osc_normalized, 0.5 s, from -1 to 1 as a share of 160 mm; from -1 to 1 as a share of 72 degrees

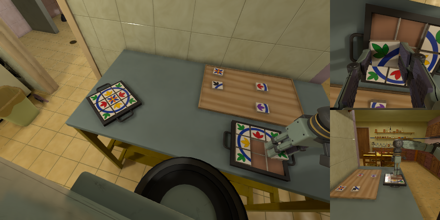R 500 -267 64, 0 0 -100, -24 97 0, 47. Base. Head 20 55. Camera 223 25 511, 54 20 -82, 35 -94 0

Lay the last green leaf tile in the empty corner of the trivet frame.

[-0.159, -0.041, -0.052, 0.002, 0.001, -0.095, 0.38, 0.000, 0.000, 0.000, 0.000, 0.000]
